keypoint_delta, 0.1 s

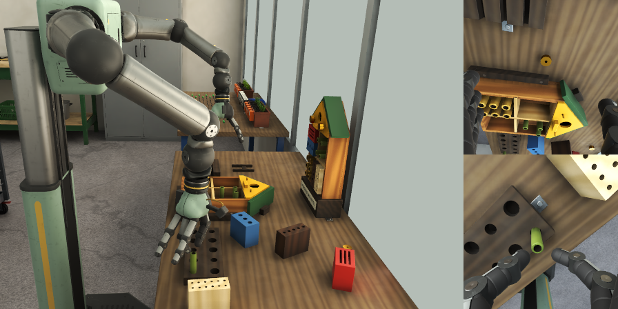R -77 551 870, -4 100 -7, -54 -8 -84, 23, tips 0 -21 145, 23 97 134, 0 20 146, -23 103 129. L -18 477 1529, 4 95 -30, 99 0 15, 126, tips 0 75 145, 23 -74 147, 0 -74 147, -23 -74 147. Base. Camera 659, 1 33 94, 100 -4 0

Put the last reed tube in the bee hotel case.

R501521501502500503497499496t500500500i500505495m500500500r500500500 L501501501500500500500500500t500500500i500501500m500500500r500500500 B500500500
